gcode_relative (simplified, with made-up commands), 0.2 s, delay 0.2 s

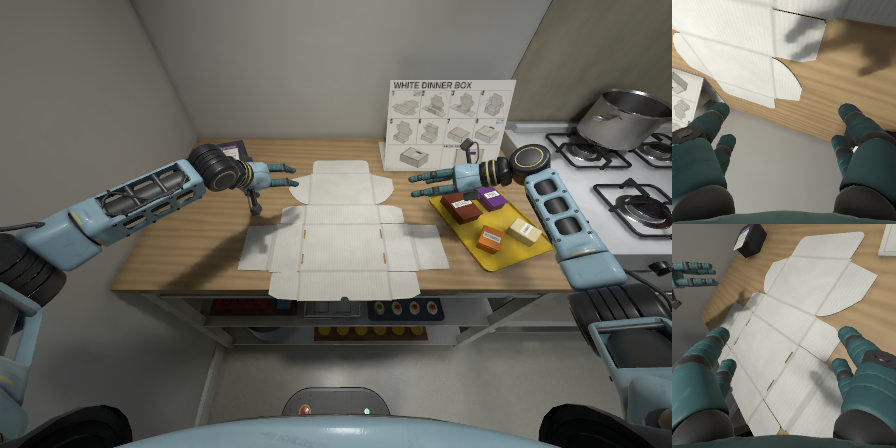R 603 -233 1005, 30 77 -56, 55 -62 -56, 104, tips 19 -61 132, 19 60 131, -19 60 131, -19 -60 131. L 633 171 993, 62 -26 -74, -1 94 -34, 105, tips 19 60 131, 19 -60 131, -19 -60 131, -19 60 131. Base. Head 0 52. Camera 129 -1 1457, 61 0 -79, 0 -100 0

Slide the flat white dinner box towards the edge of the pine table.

T1 G91 G1 X-0.4 Y0.4 Z-18.1
T2 G91 G1 X0.1 Y0.2 Z-17.8 A0.0 B0.0 C0.0 S104.1
